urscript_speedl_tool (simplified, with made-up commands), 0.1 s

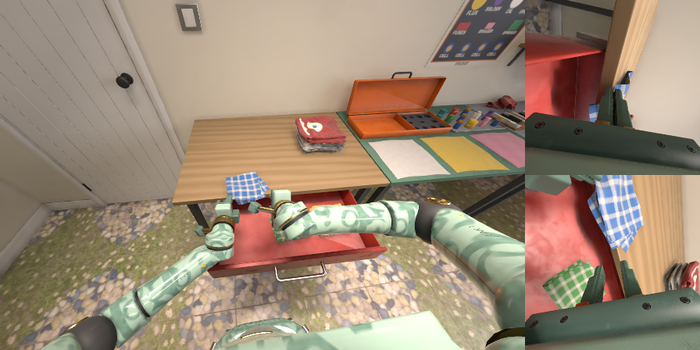R 35 506 332, -19 69 70, -3 -71 70, 26. L -125 559 376, -4 33 94, -4 -94 33, 3. Base. Head -8 48. Camera 1346, 0 74 67, 100 0 0

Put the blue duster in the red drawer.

right: speedl(in_tool([0.000, 0.000, 0.000, 0.00, 0.00, 0.00]), a=5)
right: rq_move(194)
left: speedl(in_tool([0.000, 0.025, -0.006, 0.00, 0.00, 0.00]), a=5)
left: rq_move(250)
set_base([0.000, 0.000, 0.00])
set_head([0.00, 0.00])
